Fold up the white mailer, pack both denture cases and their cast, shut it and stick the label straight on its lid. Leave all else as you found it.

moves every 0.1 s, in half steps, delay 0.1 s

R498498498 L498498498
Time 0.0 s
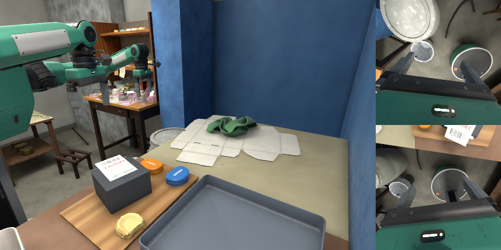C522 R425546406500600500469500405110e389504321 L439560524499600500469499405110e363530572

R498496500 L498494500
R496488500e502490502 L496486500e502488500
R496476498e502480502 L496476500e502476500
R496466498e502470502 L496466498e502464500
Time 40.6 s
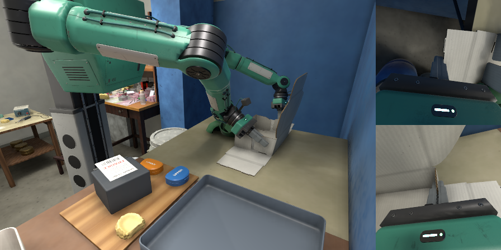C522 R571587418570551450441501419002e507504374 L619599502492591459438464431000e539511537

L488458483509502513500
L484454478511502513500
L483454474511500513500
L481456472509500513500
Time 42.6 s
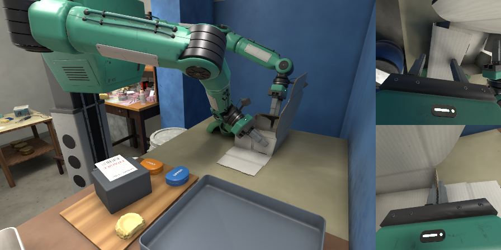C522 R571587417569551449441501419002e507504374 L595579471481594471441466426060e540491542

L491526467502498476500
L499534474507498469496e503488494
L506544481508496461500
L514548485508494459500
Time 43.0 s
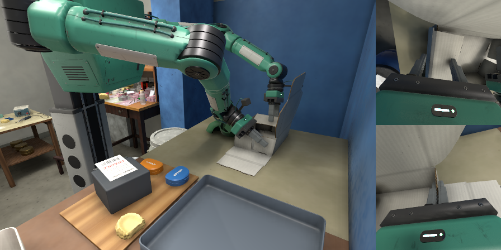C522 R571588418569552450441501419003e507505374 L594584466501597474438481424056e540488542

L519556494504494460500
L522562498502494464486
L524540501499496470500
L520508504497496476478
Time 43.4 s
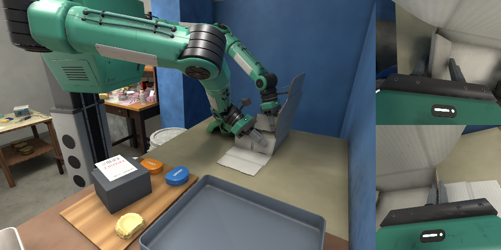C522 R571588418569553450441501419002e507504374 L599593465526593475438497422043e541490541

L515496508496498483500
L513494507495498489486
L510498503495500491500
L506502499495500491492
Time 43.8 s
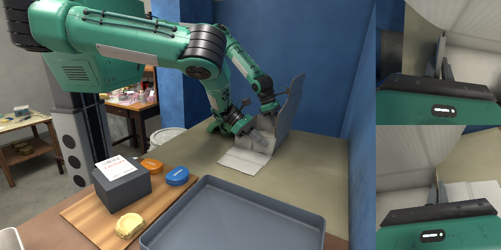C522 R571588418569553450441501419002e507504374 L601593466535590472438499421015e539491544

L504502498
L498506496
L498514496
L498524496
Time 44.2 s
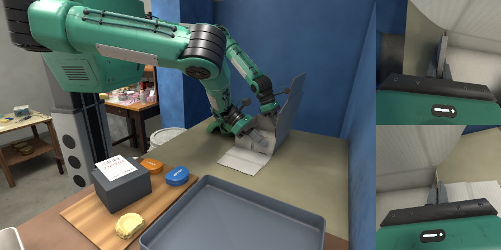C522 R571588417569553450441501419002e507504374 L602593466537588471439500421009e539491545

L498534496
L498540498
L496540498
L496544500
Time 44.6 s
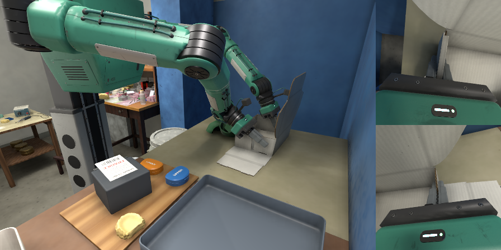C522 R571588417569552450441501419002e507505374 L602595466538588471439500421009e539493544

hold
hold
hold
hold
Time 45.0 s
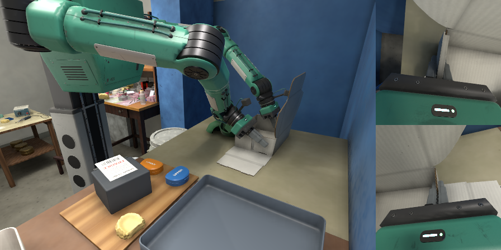C522 R571588417569552450441501419002e507505374 L602596466537588472439500421009e539493543

hold
L498542498
L498546498
hold
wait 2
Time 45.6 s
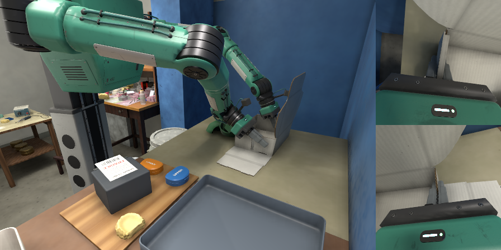C522 R571588417569552450441501419002e507505374 L602596466537589472439500421009e540494543

hold
hold
R496510500498500500528 L498528498
L498514498
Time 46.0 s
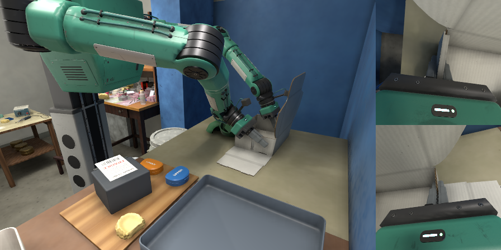C522 R571588417569552450441501419002e507505374 L602596466537589472439500421009e540493543

R490506503 L498512496
R483498506 L498510496
R479480510
R477464512498500500500
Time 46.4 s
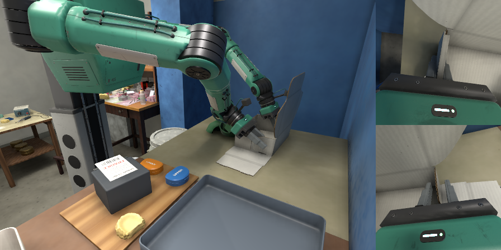C522 R569587418569553450441500419030e508503373 L602596466536589472439500421009e539493544

R476456503507502509500
R470462495518502520520
R465468484524500525500
R460476478525498527500
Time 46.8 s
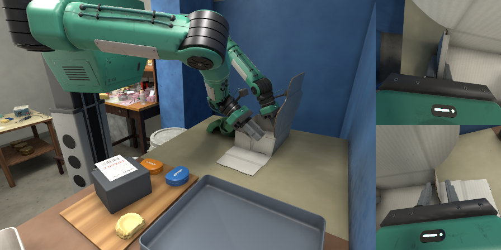C522 R563578418562565456441502419050e507496364 L602596466536589472439500421009e539493544

R459486474525500527500
R457496469525500529500
R457506465527500529500
R459514466525500527500
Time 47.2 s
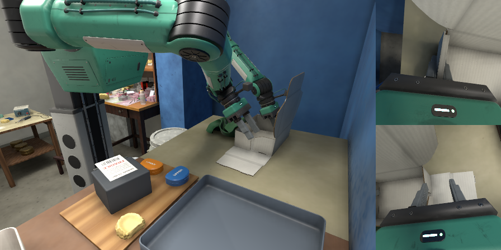C522 R555576413549582469441505420050e502493347 L602596466536589472439500421009e539493544

R459518466525500527500
R459518466525500527500
R461518466525500527500
R461518466525500529500
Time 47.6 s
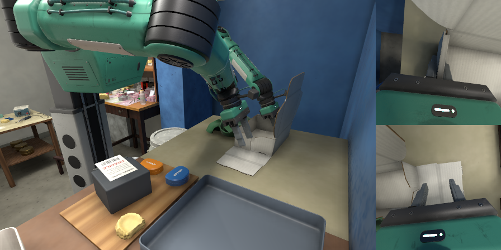C522 R545581405529595489439509421050e494495332 L602596466536589472439500421009e539493544

R461520466525498527500
R463524468525498527500
R471530473520500522500
R478540482514500516500
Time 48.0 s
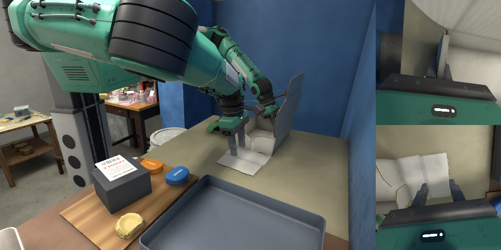C522 R539585399513599505438512423050e486499321 L602596466536589472439500421009e539493544

R489546493
R496550500504500502500
R500540500
R500530500
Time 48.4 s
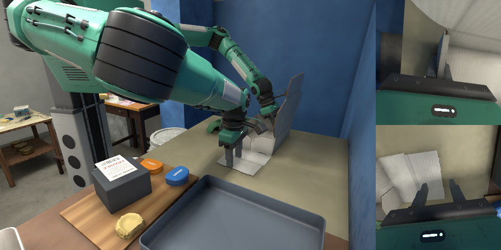C522 R537595398507599510437512423050e484506321 L602596466536589472439500421009e539493544

R500522500
R498518500
R498512500
R498512500500500500500
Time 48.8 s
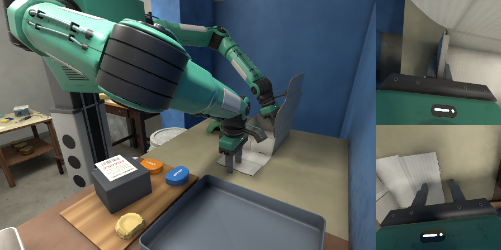C522 R537598398508599509437512423050e485507322 L602596466536589472439500421009e539493544

hold
hold
R509506509
R518502520
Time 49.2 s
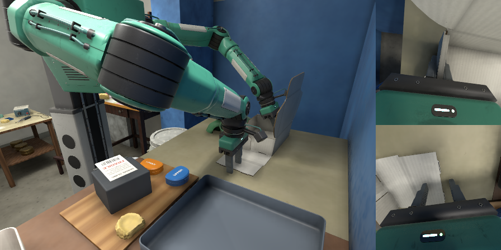C522 R537598398507599508437511423051e485507323 L602596466536589472439500421009e539493544

R523502527
R518502522
R511502511
hold
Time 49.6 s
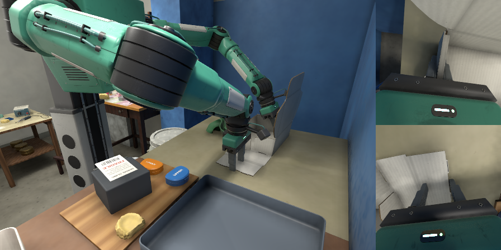C522 R540598401506599508437510423052e488507326 L602596466536589472439500421009e539493544

R505496507
R505488509
R507478509
R507468511
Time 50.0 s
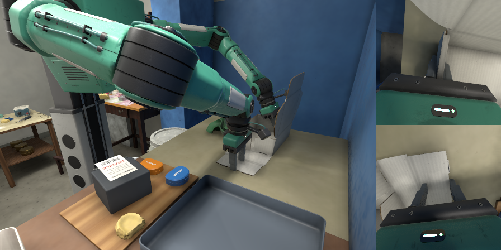C522 R541597401506599508437510423052e488507326 L602596466536589472439500421009e539493544

R508460515507500495500
R512458519509500493500
R514458522511500491500
R512462517513500489460
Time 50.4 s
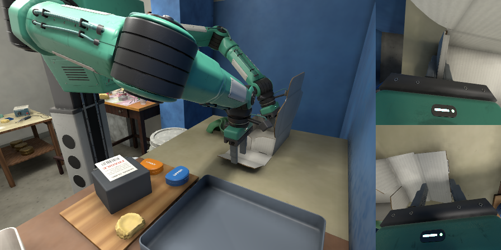C522 R542588403509599512437515424052e488503324 L602596466536589472439500421009e539493544

R487478487511500491460
R459496453507500495460
R446512436
R452514439
